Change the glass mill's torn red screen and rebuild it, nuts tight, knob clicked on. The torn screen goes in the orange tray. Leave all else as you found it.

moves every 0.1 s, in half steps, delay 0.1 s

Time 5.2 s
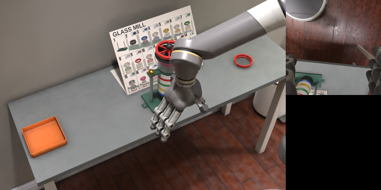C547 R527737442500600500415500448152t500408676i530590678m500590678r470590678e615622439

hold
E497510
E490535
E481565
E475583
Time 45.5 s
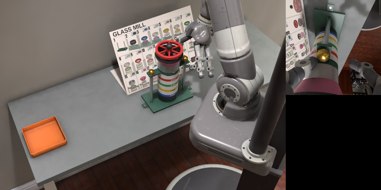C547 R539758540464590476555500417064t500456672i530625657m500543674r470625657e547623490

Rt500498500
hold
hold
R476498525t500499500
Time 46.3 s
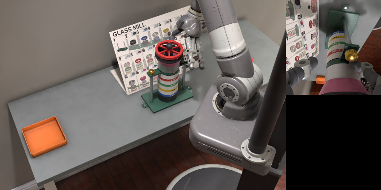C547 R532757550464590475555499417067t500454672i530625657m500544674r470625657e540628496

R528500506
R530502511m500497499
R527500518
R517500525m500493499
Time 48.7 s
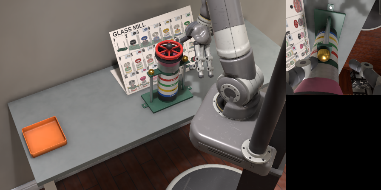C547 R539758540464590476555500417064t500456671i530625657m500543674r470625657e547623490

R455496554
R474494537
R500498519
R518500509
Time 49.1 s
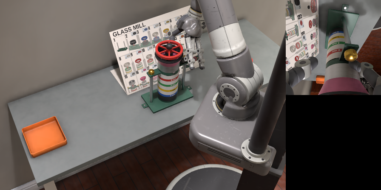C547 R532757550464590475555499417066t500455672i530625657m500544674r470625657e540628496

R526500505
R528500510
R524500517m500494499
R515500522m500493499
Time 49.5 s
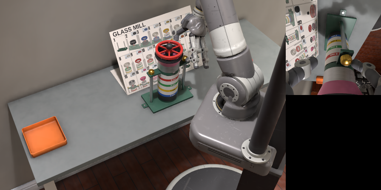C547 R537757552464590476555499416070t500455672i530625657m500548674r470625657e541628498

R508500526m500492499
R509500522m500491499
R515502512m500491499
R528504474m500492499
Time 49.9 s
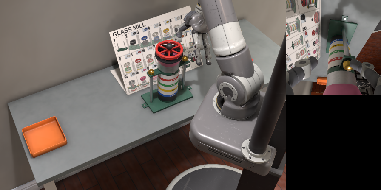C547 R540757556464590475555500417066t500455672i530625657m500543673r470625657e541630502

R541506445m500500501
R528504457m500503501
Rm500504501
R499500502
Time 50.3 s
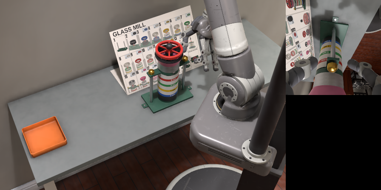C547 R546758548463590476555500416063t500455672i530625657m500541674r470625657e545627499

R500500500
Rt500502496m500497494
R497500497504498495500t500508490m500489486
R491498497508496490500t500512487m500489487e504486472
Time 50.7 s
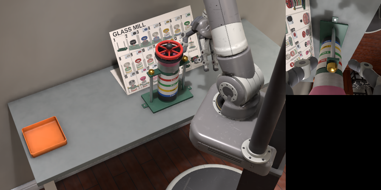C547 R546758549464590476555500417061t500456670i530625657m500540671r470625657e545627499

R488496492509494486500m500490492
R488498492510492484500t500506494m500498498
R488498492512492485500m500496500
R486498493512494485500t500502500m500497500
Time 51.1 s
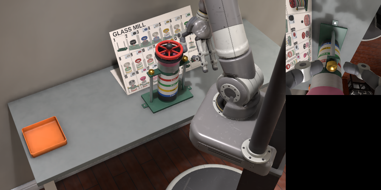C547 R544758547475595481559500420038t500469657i530625657m500530660r470625657e545624492

R488498492512494485500t500495505i500499501m500496498r500499501
R490500492512494485500t500503501i500499500m500498500r500499500
R493502495510496484500i500499500r500499500
R495504496509496486500i500501499m500500501r500501499
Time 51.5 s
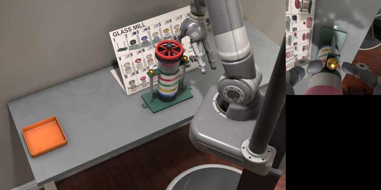C547 R541758546486598489563500422035t500468659i530623658m500526660r470623658e545621483

R493504495511496487500
R493504495511496487500r500501500
R495504496510496489500
R494504498508496490500
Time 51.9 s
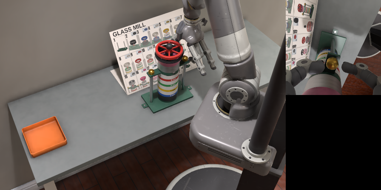C547 R540759545496600497565500424032t500471658i530625656m500526660r470626656e544620477

R498502499505498493500
hold
hold
Rt500504500m500496500
Rt500512500m500488500
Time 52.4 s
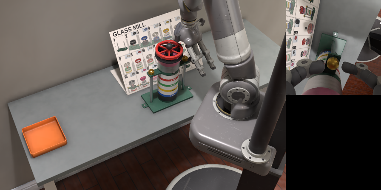C547 R540759545500600500566500425032t500471658i530625656m500526660r470625657e542620475

Rm500488500
Rt500510500m500495500
Rt500497499
Rt500498498i500498502m500495497r500499501
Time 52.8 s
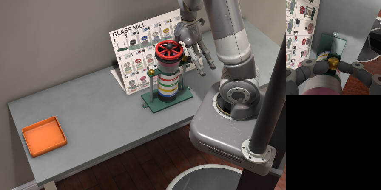C547 R540759545500600500566500425017t500479659i530625656m500519661r470625657e542620475

Rt500499497i500493506m500492495r500495504
Rt500502498i500493506m500492496r500491508
Ri500492506
Rt500504498i500492506m500492497r500492506
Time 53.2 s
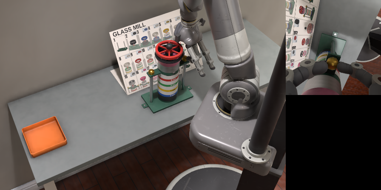C547 R540759545500600500566500425017t500477657i530620661m500517660r470620661e542620475

Ri500492506r500492506
R497496501i500492505r500492506
Ri500492505r500492505
R500494500i500492505m500491496r500495503
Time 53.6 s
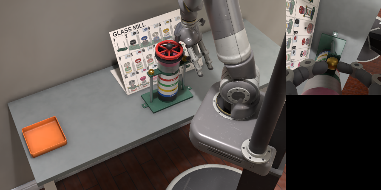C547 R540759545500600500566500425017t500477657i530611667m500517660r470611668e543620475

R500490500i500492505r500498501
R500488500i500492505r500497502
R500490500i500492504r500496502
R500490500
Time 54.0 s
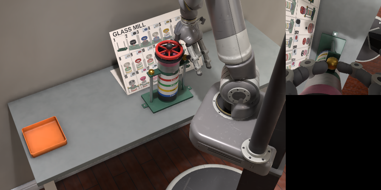C547 R540757545500600500566500425017t500477658i530602673m500517660r470606671e544619474

R500490500
Rt500505498i500497501m500492496r500497501
hold
Rr500496502
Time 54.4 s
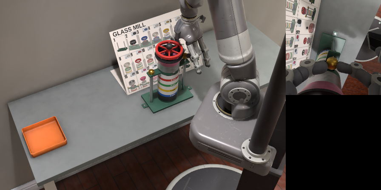C547 R540755545500600500566500425016t500477658i530596676m500516660r470601674e546619473

Rr500496502
R502498501
R510498508
R522498514499500497500
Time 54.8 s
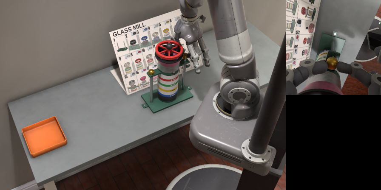C547 R540755545500600500566500425016t500477658i530594676m500516660r470596676e546619473

R536498524497500497500
R545504529
R540532525496500499500
R531560520497500497500
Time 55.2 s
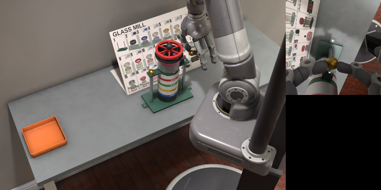C547 R549756550502600498566497425016t500477658i530594676m500516660r470596676e544620477

R527588518
R531608520499498497500
R535614521499498497500
R533612520499498497500
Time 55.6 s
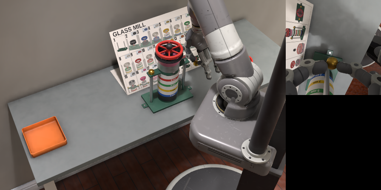C547 R556778554504600495567493426016t500477658i530594676m500516660r470596676e532631495

R527596514
R518578509501500498500
R508562507501500498500e501542549
R501552503499500497500e504534537
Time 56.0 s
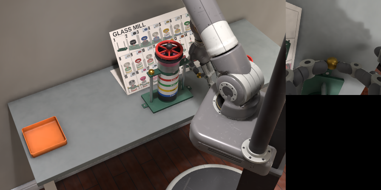C547 R561798557506600493567491426016t500477658i530594676m500516660r470596676e529645515

R500536500e502524524
R500522500e501514515
R500514500e502508511
R500512500e502504507
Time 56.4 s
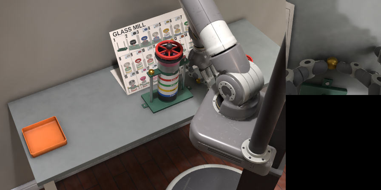C547 R561806558507599493567490426016t500477658i530594676m500516660r470596676e529651521

Re501504504
R500502500
R500502500
hold
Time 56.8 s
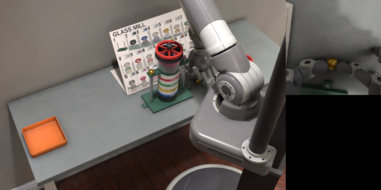C547 R561807558507600493567490426016t500477658i530594676m500517660r470596676e530652522

Rt500504498m500494497r500499500
Rt500501499m500498499
R500502500500502500500t500499500m500501500r500501500
Rt500497500m500502500r500501500
R500498500t500496500m500504500
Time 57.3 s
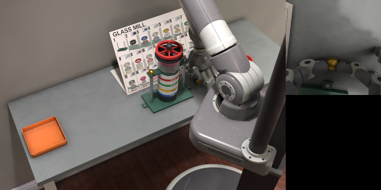C547 R561807558506600493567490426017t500477657i530594676m500517660r470595676e530652522

R500488500t500495500m500505500
R498474499500498500500t500488502i500514493m500513500r500514492
R494456500501496503500t500486506i500520489m500520508r500517490
R489438502499494504500t500484513i500522486m500521513r500516490
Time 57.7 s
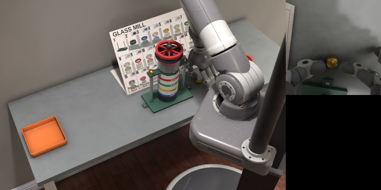C547 R561804558506600493567491426028t500471658i530596675m500523660r470598675e530650521

R475418504495488507500t500488512i500516489r500515489
R461402507493482508500i500512491m500506506r500513490
R455392507490480509500i500508494r500510492
R450388508488480509500t500499501
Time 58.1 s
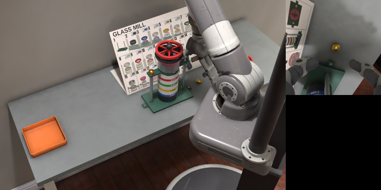C547 R555787559502600492574493433065t500455670i530620661m500544673r470619662e532639509

R450386510488480509500
R450384510486478510500r500501499
R450384508486478510500
R450386508487478508500
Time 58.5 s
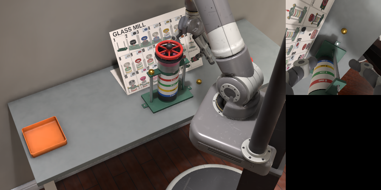C547 R544761560497599484584493446066t500454672i530624657m500543673r470624657e537629497

R449386507487478508500
R446388504485476507500
R437392492485466505500
R427402478485456505500
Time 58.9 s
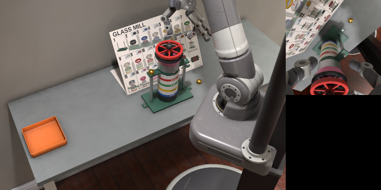C547 R533736561495597474592494462066t500454671i530624657m500543673r470624657e543624491

R418422456486446503500
R411444439487436502500
R410470425489428500500
R413492418491426501500
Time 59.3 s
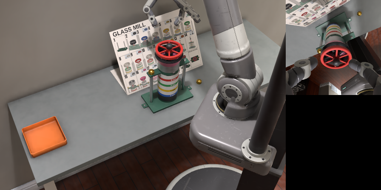C547 R516718552506594466600495502066t500455671i530624657m500543673r470624657e542623486

R426508423492426499500
R441520432494426498500
R457528448496434501500
R471532462496442501500
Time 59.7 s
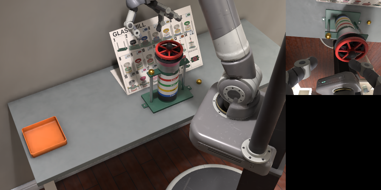C547 R500719535526592471582495557066t500455671i530624657m500543673r470624657e538623481

R483536471496446499500
R487540476496448499500
R492544480498448499500
R499548485498448499500
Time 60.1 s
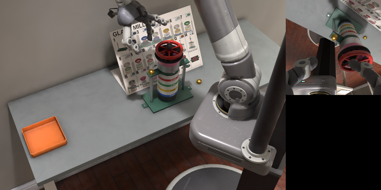C547 R495727528537591482550497587066t500455671i530624657m500543673r470624657e535624478

R503550486498448499500
R504552489500448500500
R504552489500448500500
R506552489500448500500
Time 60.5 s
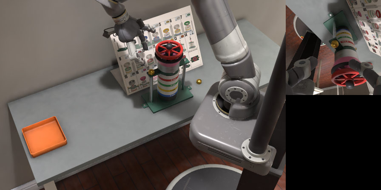C547 R496738526542591497511499599066t500455671i530624657m500543673r470624657e533624476

R506552489500448500500
R506550489501448498500
R504548489501450498500
R503546491500454500500
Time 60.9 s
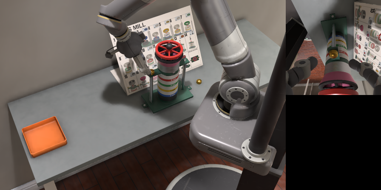C547 R497750524541590514470499595066t500455671i530624657m500543673r470624657e532624474

R502534494500466500500
R501518496500480500500
R501508498
R503502499499498502500
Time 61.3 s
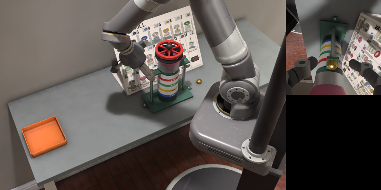C547 R497758523537590524446500584066t500455671i530624657m500543673r470624657e531624472

hold
R500500500
R496500505
R480500531
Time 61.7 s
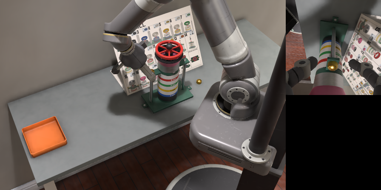C547 R498758522536590524445500583066t500455671i530624657m500543673r470624657e531624472

R470502555
R484504545
R507500522
R522498504502500501500
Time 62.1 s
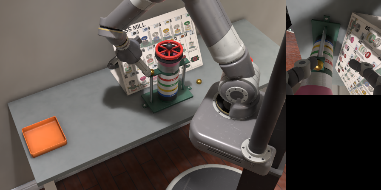C547 R493759531537590523445501584066t500454671i530624657m500543673r470624657e527627476

R529500502
R529502508
R528502516
R522502521
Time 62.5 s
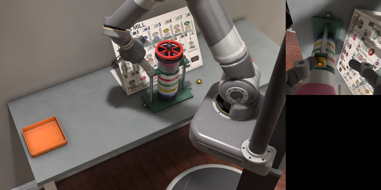C547 R498758531537590524446500584068t500452671i530624657m500543673r470624657e529626475

R517502523t500505500
R515502518t500506500
R516502503t500507500
R519500475t500507500
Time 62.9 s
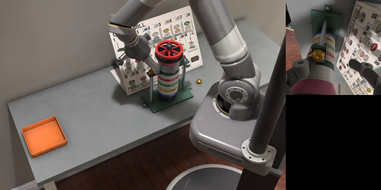C547 R502758535537590524445500584069t500451672i530624657m500543673r470624657e531625477

R526498450t500503500
R539496439t500499500
R545496444
R528498463
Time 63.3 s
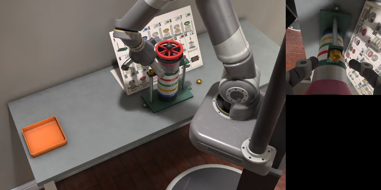C547 R508758526536590524445499584063t500457672i530624657m500543673r470624657e537622472

R500500481
R482502491
R474502495
R470500489
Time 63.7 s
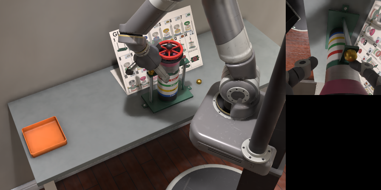C547 R511758521537590524446499584067t500455672i530624657m500545674r470624657e540620470

R473502482
R483502475m500494500
R492502474m500493499
R492502476m500492499
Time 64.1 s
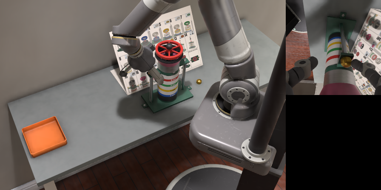C547 R505758518536590525445499584071t500455672i530624657m500549674r470624657e537621470

R486502486m500491499
R470502523m500491499
R457502561m500497500
R453502577m500502501
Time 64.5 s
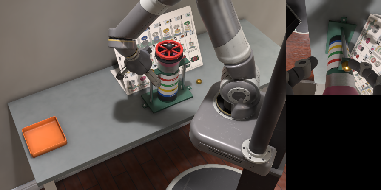C547 R501758517536590525445499583063t500455672i530624657m500541673r470624657e534622470

R460502571
R482500545m500503500
R508500520
R522500504
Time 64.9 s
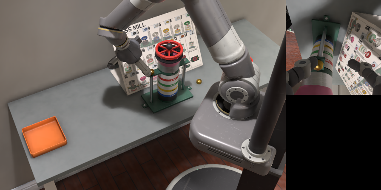C547 R493759531537590524445501584064t500455672i530624657m500542674r470624657e527627476

R529500502
R531500509
R528502516
R522502521
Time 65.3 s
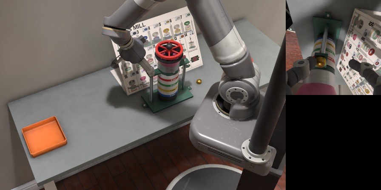C547 R498758531537590524446500584068t500451672i530624657m500543673r470624657e529626475

R517502523t500505499
R513502517t500507499
R514502503
R519500475t500507499
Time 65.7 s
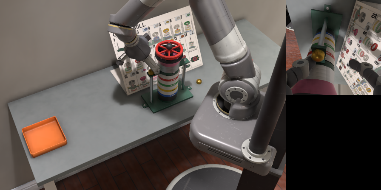C547 R502758535537590524445500584069t500451671i530624657m500543673r470624657e531625476

R527498448
R540496440t500500501
R547496447t500498500
R526498463
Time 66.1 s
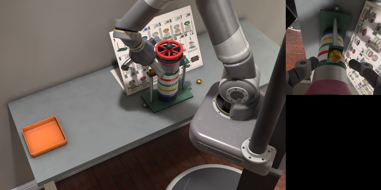C547 R508758526536590525445499583063t500457671i530624657m500543673r470624657e537622472

R501500479t500498500
R482502491
R472502494m500499500
R470500489
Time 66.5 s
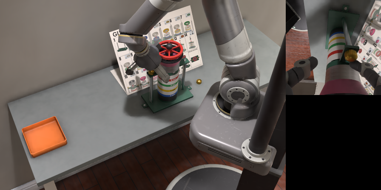C547 R511758521537590524446499584067t500455671i530624657m500545674r470624657e540620470

R474502482m500496500
R485502476m500494499
R492502474m500492499
R492502476m500491499
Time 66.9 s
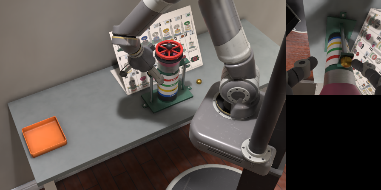C547 R505758518536590525445499584072t500454671i530624657m500549674r470624657e537621470

R486502486m500490499
R470502523m500490499
R459502555m500496500
R472502543m500502501
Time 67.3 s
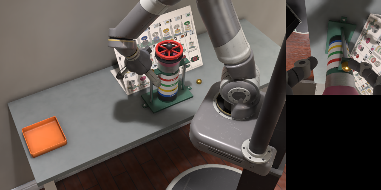C547 R501758517536590525445499583063t500454671i530624657m500540673r470624657e534622470

R491500514m500504501
Rm500504500
hold
R497500508
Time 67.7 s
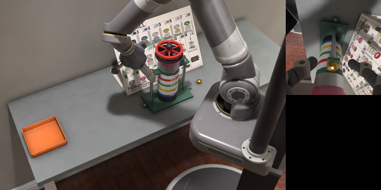C547 R498758522537590524445500584064t500455671i530624657m500542674r470624657e531624472

R482500532
R468502554
R481502546
R507500522
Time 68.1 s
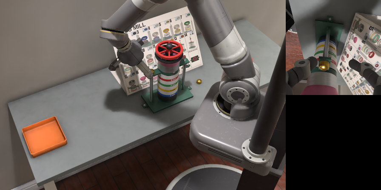C547 R494758529537590524445500584065t500455671i530624657m500543673r470624657e528626475

R523498502
R529500502
R529502508
R529502515
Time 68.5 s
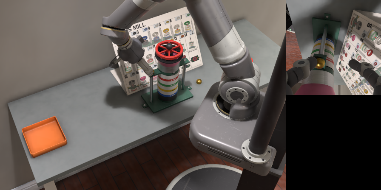C547 R496758530537590524446500584067t500453671i530624657m500543673r470624657e529626475

R522502521t500504500
R517504523t500505500
R515502518t500507500
R514500503t500508500
